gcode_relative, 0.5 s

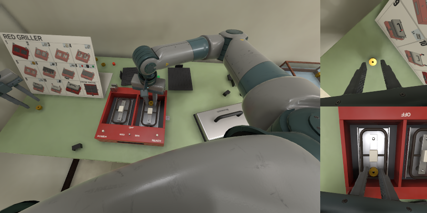R 435 -79 56, 0 0 -100, 52 85 0, 29. L 624 489 59, -1 0 -100, 59 -81 0, 40. Base. Camera 118 -19 588, 46 -16 -87, -32 -95 0

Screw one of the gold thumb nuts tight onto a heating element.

T1 G91 G1 X0.3 Y0.5 Z0.2 A-0.1 B0.2 C58.8 S29.3
